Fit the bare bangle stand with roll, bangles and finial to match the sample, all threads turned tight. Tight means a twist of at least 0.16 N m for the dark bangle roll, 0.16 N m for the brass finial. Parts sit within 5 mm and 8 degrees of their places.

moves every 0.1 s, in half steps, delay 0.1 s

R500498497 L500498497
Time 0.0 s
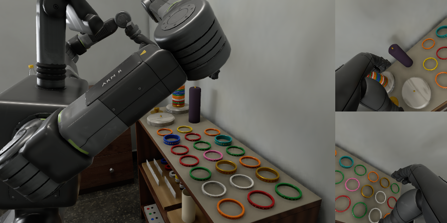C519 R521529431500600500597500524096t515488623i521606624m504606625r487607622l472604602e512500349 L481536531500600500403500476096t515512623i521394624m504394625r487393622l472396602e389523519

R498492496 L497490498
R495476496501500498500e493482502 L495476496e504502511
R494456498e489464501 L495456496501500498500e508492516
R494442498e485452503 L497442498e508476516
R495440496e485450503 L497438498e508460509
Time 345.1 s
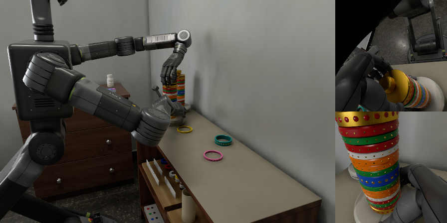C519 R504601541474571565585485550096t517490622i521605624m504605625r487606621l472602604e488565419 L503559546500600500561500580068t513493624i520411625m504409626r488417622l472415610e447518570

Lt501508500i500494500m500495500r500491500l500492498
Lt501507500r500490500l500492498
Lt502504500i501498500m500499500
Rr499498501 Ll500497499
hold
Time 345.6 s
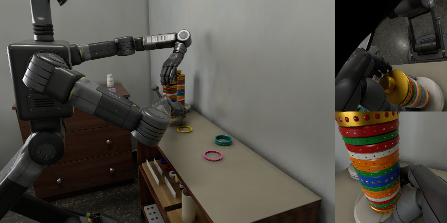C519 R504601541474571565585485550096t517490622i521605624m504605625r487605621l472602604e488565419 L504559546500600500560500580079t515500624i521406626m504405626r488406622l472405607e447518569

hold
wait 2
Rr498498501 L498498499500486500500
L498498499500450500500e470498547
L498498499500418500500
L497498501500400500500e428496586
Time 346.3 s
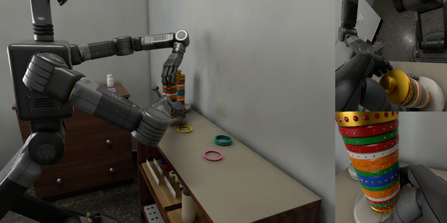C519 R504601541474571565585485550096t517490622i521605624m504605625r487605622l472602604e488565419 L504559545500600501535500594079t515500624i521406626m504406626r488406622l472404607e441518577

L496498499500398500500
L497496497498398499500
L498498495498412499500e429484555
Rr499497501 L499496497499448497500
L501496498499482497500
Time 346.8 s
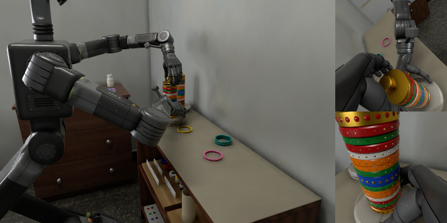C519 R504601541474571565585485550096t516490622i521605624m504605625r487605622l472602604e488565419 L503559545499600500463500593079t515500624i521406626m504406626r488406622l472404607e425515592

hold
hold
L498498499500500500500
L498498499
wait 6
Rt495504501r499498500
hold
hold
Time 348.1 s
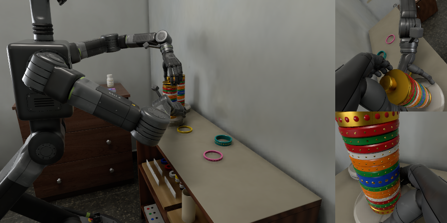C519 R504601541474571565586485550096t517490622i521605624m504605625r487605622l472602604e488565419 L503559545500600500461500592079t515500624i521406626m504406626r488406622l472404607e424515592

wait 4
Rr499498501
hold
hold
hold
Rt494504500
hold
Rr499499501
hold
hold
Rt495504500
Lt500497500i500502500m500502500r500502500l500502501
Rr499498500 Lt500495500i500504500m500508500r500507500l500504502
Li500504500m500509500r500504500
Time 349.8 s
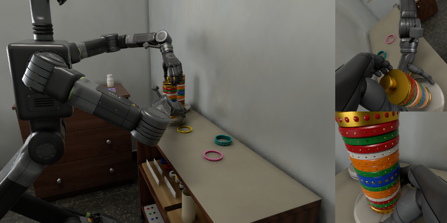C519 R504601541474571565586485550096t517490622i521605624m504605625r488606622l472602604e488565419 L503559545500600500461500592076t515498624i521408626m504407626r488407622l472406607e424515592

Lt500495500i500504500m500505500r500504500l501504501
Lt500496500i500504500m500500499r500504500l501505501
Lt500501500i500505500
Lt501488500i499505500m500504499r500504500l500504500
Lt501475498i499511500m500508499
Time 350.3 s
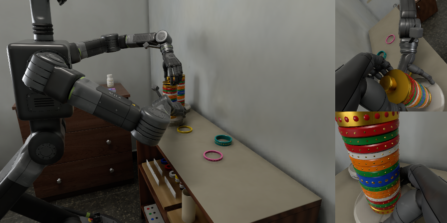C519 R504601541474571565585485550096t517490622i521605624m504605625r488606621l472602604e488565419 L503559545500600500462500592069t515495624i521412625m504411625r488415622l473413609e424515592

Lt502465495i499517499m500511499
Lt502469495i499516499m501510499
Lt501472496i499517499m501512499r500502500l500501500
Rt495504501 Lt499476497i499515499m501511499
Rr499497501 L501496498500504500500t498481498i499512500m501508500
L501496498500524500500t497484499i499510500m501507500
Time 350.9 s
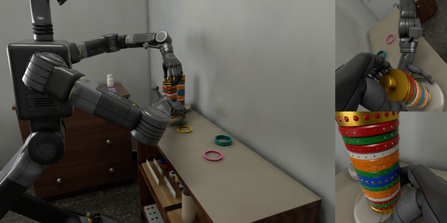C519 R504601541474571565585485550096t517490622i521605624m504605625r488605621l472602604e488565419 L503559545500600500461500592064t517492625i521412625m503412625r488417622l473416609e424515592

L500496500500546500500t497486499i500508500m501506500
L499498497500558500500t496487499m501508499
Rr498498501 L496498499500562500500t499488499i500510500
L494498500500564500500t499489499i500509500m502506499
L492498499499564502500t498491499i500507500m503505499e550500450
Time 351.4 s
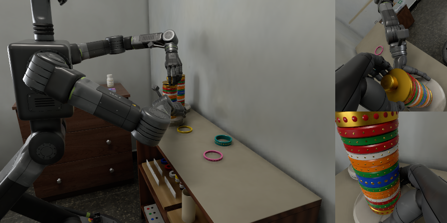C519 R505601541474571565586485550096t517489622i521605624m504605625r488605622l472602604e488565419 L505559545501600500500500600063t516491625i520412625m502413626r488418622l473416609e434518585

Rr498499500 L493500502501564503500e548496445
L497498501502562501500t495491499
L499500502502562501500t494490500i501510501r500502500
L502500501500560500500t493490500i501507501m501506500
L500500500500540500500
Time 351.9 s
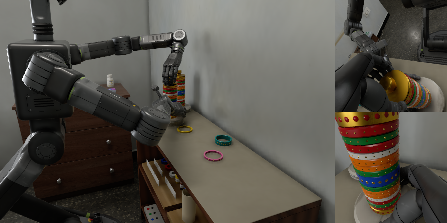C519 R504601541474571565585485550096t517490623i521605624m504605625r487605621l472602604e488565419 L503559546500600500550500587066t519493625i521413626m503411625r488419622l473416609e445517571

L497500501502518501500t494484498i500509499m502509499
Lt499480498i500512499m502509499
hold
Lt499483499i500510500m502507500
Lt499486499i500508500m502506500
